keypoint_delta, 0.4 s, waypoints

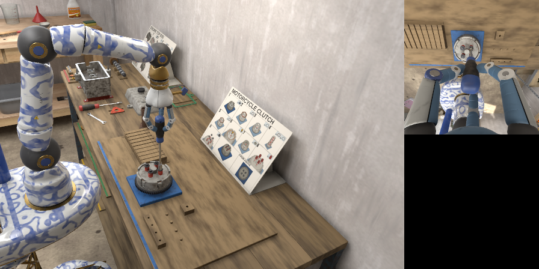R -102 613 957, 1 100 0, -1 0 -100, 26, tips 0 -22 147, 19 8 146, -14 15 146. Base. Camera 919, 4 56 83, 100 -7 0

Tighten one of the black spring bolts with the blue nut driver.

R500500500502499481496499518t502516493i473500488m509476490 B500500500
